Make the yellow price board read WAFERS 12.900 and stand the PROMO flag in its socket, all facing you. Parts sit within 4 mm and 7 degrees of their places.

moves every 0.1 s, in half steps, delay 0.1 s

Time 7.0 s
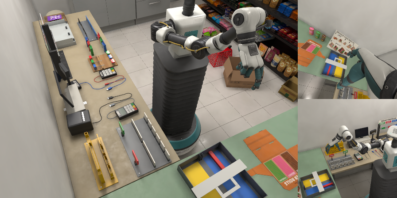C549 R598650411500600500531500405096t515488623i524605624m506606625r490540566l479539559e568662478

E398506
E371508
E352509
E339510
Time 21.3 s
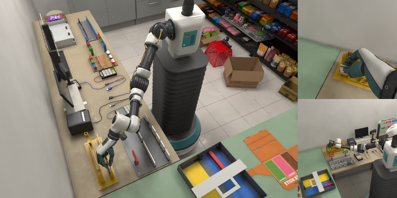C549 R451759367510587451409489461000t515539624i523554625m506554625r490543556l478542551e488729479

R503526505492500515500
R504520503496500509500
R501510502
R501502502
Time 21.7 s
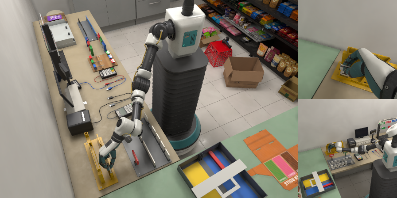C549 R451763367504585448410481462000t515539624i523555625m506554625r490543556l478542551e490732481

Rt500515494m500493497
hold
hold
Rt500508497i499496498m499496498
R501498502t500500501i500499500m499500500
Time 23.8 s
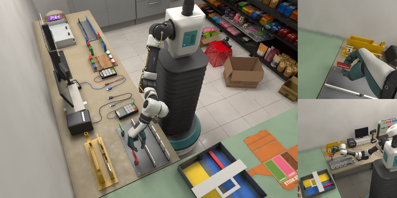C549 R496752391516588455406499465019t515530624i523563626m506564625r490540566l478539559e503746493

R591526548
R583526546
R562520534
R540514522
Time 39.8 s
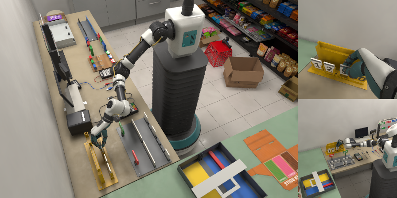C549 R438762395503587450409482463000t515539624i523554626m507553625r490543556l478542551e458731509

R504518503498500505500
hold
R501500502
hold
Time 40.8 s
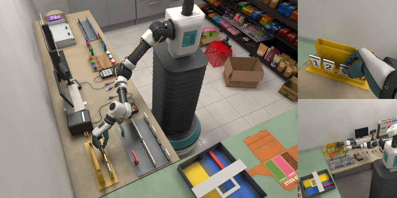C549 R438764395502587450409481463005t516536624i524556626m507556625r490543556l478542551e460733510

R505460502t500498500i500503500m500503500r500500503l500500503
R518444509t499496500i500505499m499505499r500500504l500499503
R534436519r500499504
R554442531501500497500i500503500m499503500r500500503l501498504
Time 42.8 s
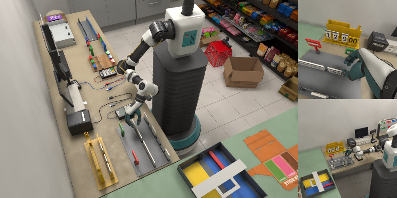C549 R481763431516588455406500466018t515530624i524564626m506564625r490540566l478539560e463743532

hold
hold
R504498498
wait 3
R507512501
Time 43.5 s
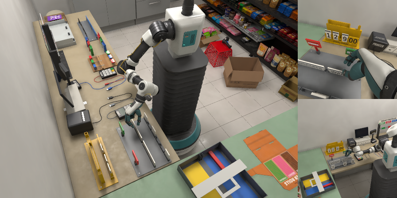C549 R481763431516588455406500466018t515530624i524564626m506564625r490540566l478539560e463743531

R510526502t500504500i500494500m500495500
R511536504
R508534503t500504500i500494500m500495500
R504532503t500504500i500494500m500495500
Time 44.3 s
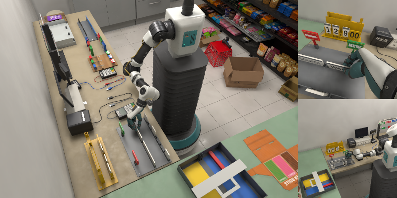C549 R483773432516588455406500466003t515536625i524553626m506555626r490540566l478539560e472750536

R503498501t502512496i498494498m500495497r500500497l501500497
Rt502517494i498492497m499492496
Rt502515494i498492497r500500497l501500497
Rt502516494i498491497m499492496r500500497l501501497
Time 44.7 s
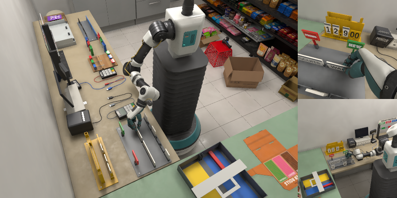C549 R483774432516588455406500466000t515538624i524552625m506554625r490540562l479539556e472750536

hold
R503494501r500500497l500500498
R503480501m500492496l500500498
R502462499r500501497l500500498
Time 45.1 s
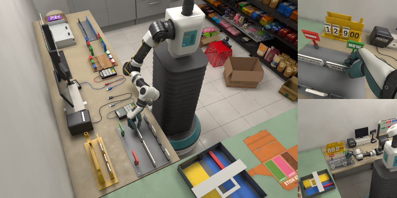C549 R483771432516588455406500466000t515538624i525552626m506554625r490540559l479540553e471750536

R502440499
R502424499
R501408488503498501500r500501499l500501499
R499402476506498504500
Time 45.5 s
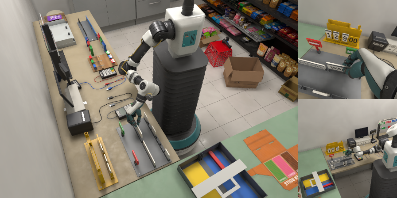C549 R483758431516588455406500465000t515538624i525552626m506554625r490541557l479540552e463742529

R493412459512500505500
R485430443513500507500r499501499l500501499
R468442427512500505500
R448450419506498504500
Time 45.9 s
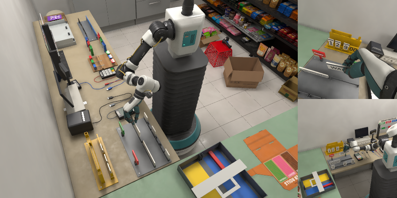C549 R478743420513592463406499465000t515538624i525552626m506554625r490542556l478541551e465738511

R430460419
R421470421501500502500
R422476425
R428478427
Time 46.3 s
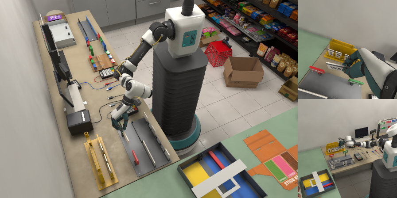C549 R461736401513593465407500464000t515538624i525552626m506554625r490542556l478542551e463729500

R435478432
R437480437
R442482442
R445484447
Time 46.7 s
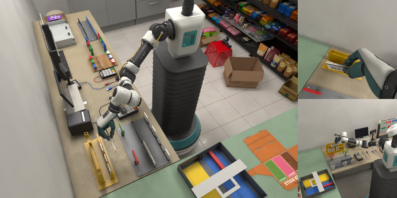C549 R448733388513593465407500464000t515538624i525552626m506554625r490542556l478542551e469725489

R449484452
R454486456
R457492459
R460500464
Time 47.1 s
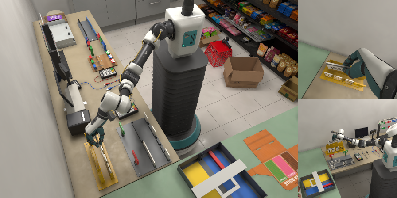C549 R439731380513593465407500464000t515538624i525552626m506554625r490542556l478542551e475718479

R469512473
R477518485
R490514494
hold
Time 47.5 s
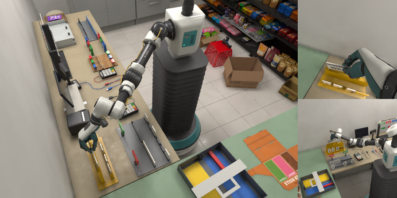C549 R433734375513593464407499464000t515538624i525552626m506554625r490542556l478542551e478714475

hold
hold
hold
R500496504
R499496507
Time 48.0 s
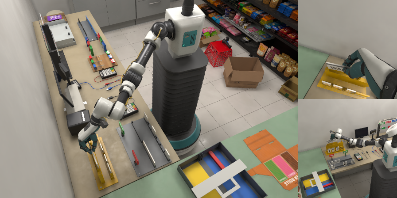C549 R433734375512593464407499464000t515538624i525552626m506554625r490542556l478542551e478714475

Rt503516494i497491496
hold
hold
R502498504496504500500
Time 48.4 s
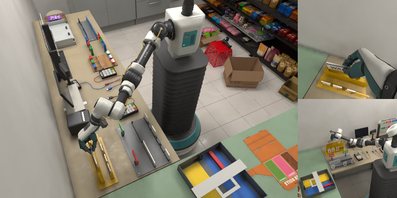C549 R433734375512593464407499464000t515538624i524552625m506554625r490542556l478542551e478714475

R503502505494506501500
R501512506494504501500
R500520504
R503516501
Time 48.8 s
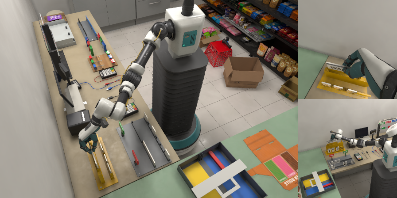C549 R433737375511591461406497467000t515538624i524552625m506554625r490542556l478542551e477717477

R505506497
R505500497
R503500501497502499500
R501506506492502497500
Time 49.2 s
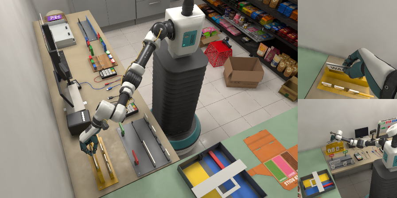C549 R433739375511591461406497467000t515538624i524552626m506554625r490542556l478542551e478717477

R500512509489502496500
R501520511488500495500
R499522512490500494500
R500518509494500496500
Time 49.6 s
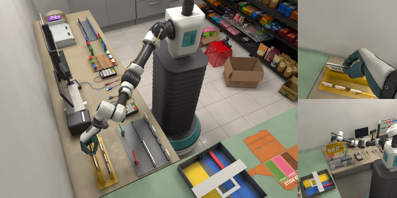C549 R433743376514588454405498468000t515538624i524552625m506554625r490542556l478542551e474722482

R501510506495500498500
R503502505497500499500
hold
hold
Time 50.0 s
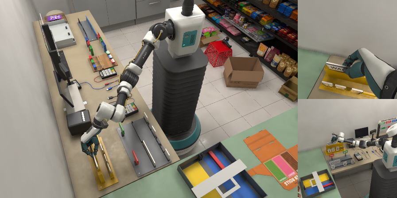C549 R433745376515586452405499468000t515538624i524552625m506554625r490542556l478542551e472723484

hold
R500496504t501508497i499496498m500496498
Rt500501500i500500501m500499500
R502494504t500498500i500502500m500502500
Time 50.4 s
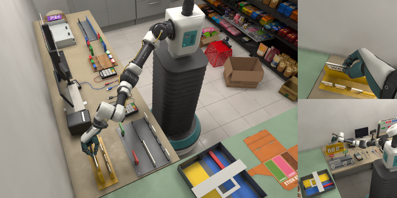C549 R433745376515586452405499468002t515537624i524553626m507554625r490542556l478542551e472723484

R502490504t500496500i500505500m500504500
R501478502t500494500i500508500m500507500r500499502l500499501
R504462503t500499500m500501500r500498503
R520454504t500495500i500509499m500507500r500499506l501498505
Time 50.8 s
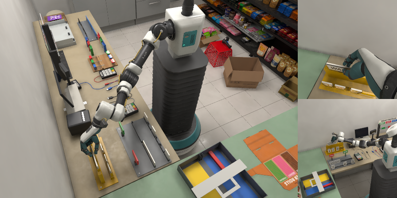C549 R433740376515586452405499468013t515532624i524561626m507559625r490541559l478541552e472722484

R541458506r500499505l501499504
R569484508503498501500r500500502
R590512511r500500502l500500502
R602528512503498501500r500500502
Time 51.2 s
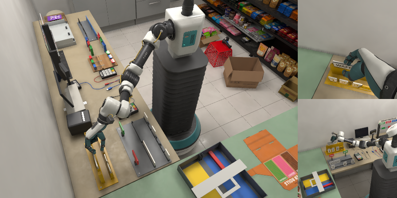C549 R445739378515587453405499468022t515528624i524565625m507565625r490541562l478540556e475725484

R604530511502498499500l500500502
R603530509504498498500r500500502
R601530510504498500500l501500502
R598528509r500500502
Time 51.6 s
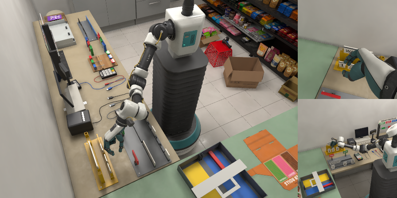C549 R467746379515588455406499467022t515528624i524565625m507565625r490540565l478539558e487734485

R589524509502498499500
R566516507502498499500l500500501
R543510505
R520502504
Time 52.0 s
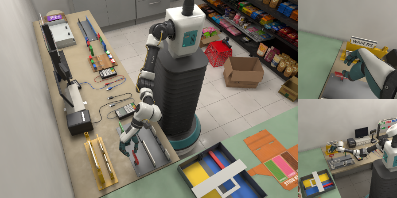C549 R481750380516589456406500466022t515528624i524565625m507565625r490540566l478539560e497739485

R508500503
R502496504
hold
R504496503
R508496498500498500500 B500500498
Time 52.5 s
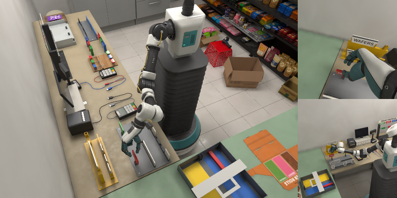C549 R482751380516589457406500466022t515528624i524565625m507565625r490540566l478539560e498739485

R520496495500496500500 B500500493
R529494490500494500500 B500500488
R538496487500494500500 B500500485
R548496484500492500500 B500500482
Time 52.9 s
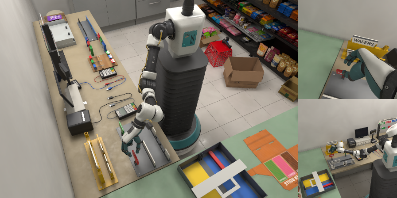C549 R482751380516589457406500465022t515528624i524565625m507565625r490540566l478539560e500739485

R551496482498492501500 B500500480
R552496483500492500500 B500500480
R548496484500492500500 B500500481
R545496485500494500500 B500500482
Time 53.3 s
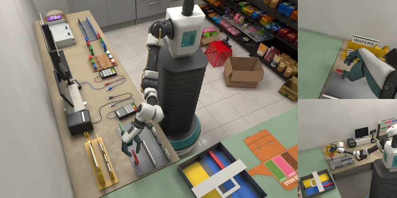C549 R482751380516589457406500465022t515528624i524565625m507565625r490540566l478539560e503738486

R537496487498494501500 B500500485
R526496493 B500500490
R514494496500498500500 B500500495
hold
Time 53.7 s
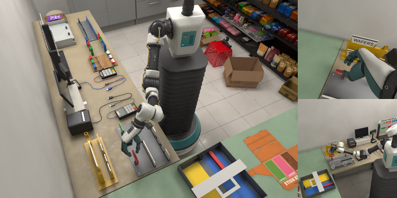C549 R481751381516589457406500466022t515528624i524565625m507565625r490540566l478539560e505737486

hold
R502498503
hold
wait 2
R506510506
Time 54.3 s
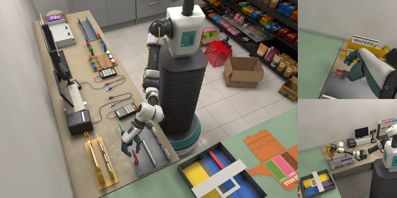C549 R482751380516589457406500465022t515528624i524565625m507565625r490540566l478539560e505737486

R510524508t500504500i500495500m500495500
R512534507
R508532504t500504500i500495500m500495500
R505532504t500504500i500495500m500495500
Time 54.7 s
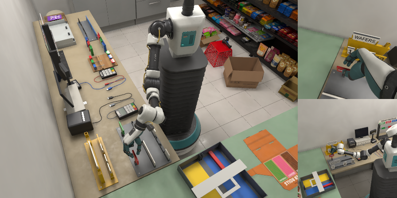C549 R483757381516589457406500465013t515532624i524560625m507560625r490540566l478539560e506739488

R502524503i500495500m500495500
R502512503t500504500i499495500m500495500
R502502503t500504500i499495500m500497500
Rt500499500i500495500m499500500
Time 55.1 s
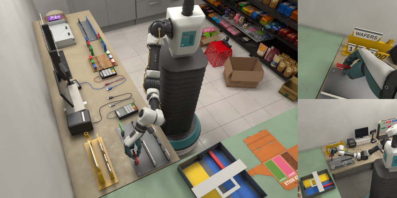C549 R483761381516589457406500465006t515535625i524555626m507556626r490540566l478539560e506740489

Rt501505498i499497498m499496498r500500499l501500499
Rt501512496i498495497m499493497r500500497l501500497
Rt501517494i498493496m499491496
Rr500500497l501500497
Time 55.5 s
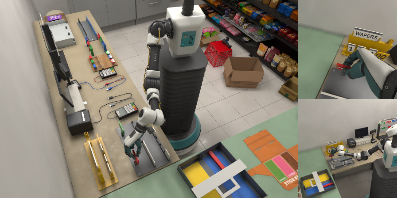C549 R484761381516589457406500465003t515537624i523554625m506556625r490540564l479539557e506740489

Rr500500497
R501494502i498492497m500491496r500500497l500500498
R501482502r500500497l500500498
R501464502
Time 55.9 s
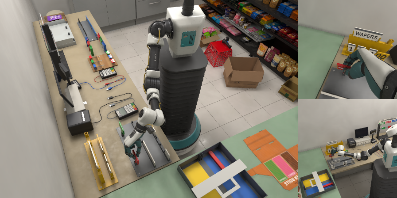C549 R484760381516589457406500465003t515537624i523554625m506555625r490540560l479539554e506740489

R501442502r500501497l500501498
R499428503
R492412505
R479402512r500501498l500501499
